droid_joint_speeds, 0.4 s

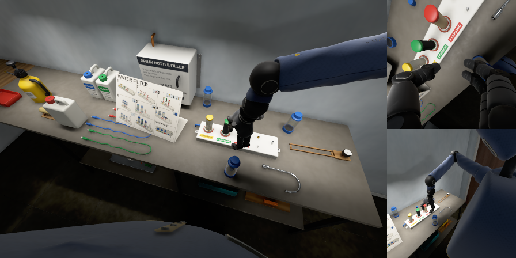R joints 102 27 -116 129 -64 -17 -24, 599 -37 196, 21 9 -97, -82 -53 -23, 51, tips 0 -38 177, 15 37 178, -15 36 179. Torso joints 797. Base. Camera 129 16 824, 58 17 -80, 28 -96 0

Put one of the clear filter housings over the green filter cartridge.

[0.04, 0.00, -0.02, 0.07, -0.01, 0.14, -0.62, 0.66, 0.000, 0.000, 0.000, 0.000, 0.000, 0.000, 0.000, 0.000, 0.000, -0.001, 0.000, 0.000, 0.000]
